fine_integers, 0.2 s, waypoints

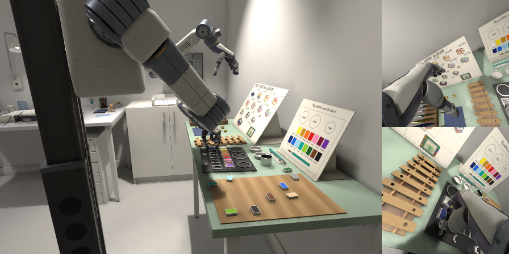R 444 151 25, 0 0 -100, 94 -35 0, 15, tips 15 26 124, 15 67 126, 6 45 62, -10 43 55, -22 42 50. L 569 258 348, 0 0 -100, -100 0 0, 96, tips 15 12 123, 21 -106 124, 4 -106 125, -13 -107 122, -28 -104 102. Base. Camera 36 -726 398, 32 91 -28, 94 -34 -3
44428,15129,2513,-25767,-17951,-40,1508,1523,2616,12396,1544,6727,12558,622,4520,6223,-1047,4344,5546,-2212,4187,5043,56912,25776,34831,22217,-22210,0,9600,1503,1197,12309,2112,-10564,12424,400,-10618,12530,-1257,-10691,12154,-2817,-10436,10223,0,0,0

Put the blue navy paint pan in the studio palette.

44428,15126,2709,-25766,-17945,-31,1809,1524,2312,12396,1537,7081,12559,624,4444,6287,-1024,4288,5569,-2150,4141,5064,56986,25778,34824,22222,-22204,-3,9600,1502,1196,12309,2112,-10564,12424,400,-10617,12530,-1257,-10691,12154,-2817,-10435,10223,-9,5,-1
